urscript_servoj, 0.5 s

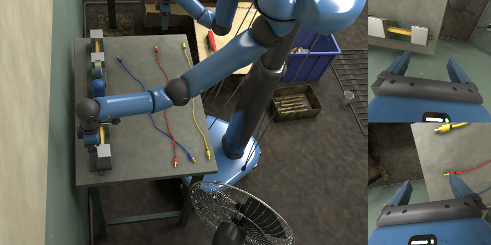R joints 37 -8 123 0 -115 -37, 315 -390 132, 0 0 -100, 0 100 0, 94. L joints 14 50 53 0 -104 -14, 681 369 232, 0 0 -100, 0 100 0, 94. Torso joints 804. Base. Camera 597 1067 1439, -18 -53 -83, -98 16 11
servoj([0.6400, -0.1316, 2.1408, -0.0007, -2.0092, -0.6410]) # right
rq_move(0) # right
servoj([0.2495, 0.8796, 0.9316, -0.0003, -1.8113, -0.2497]) # left
rq_move(0) # left
set_torso([0.804])
set_base([0.000, 0.000, 0.0000])

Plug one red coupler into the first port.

servoj([0.5679, -0.1856, 2.1703, -0.0224, -1.9229, -0.3796]) # right
rq_move(127) # right
servoj([0.2475, 0.6725, 1.2830, -0.0296, -1.9052, -0.0764]) # left
rq_move(109) # left
set_base([0.000, 0.000, -0.0001])
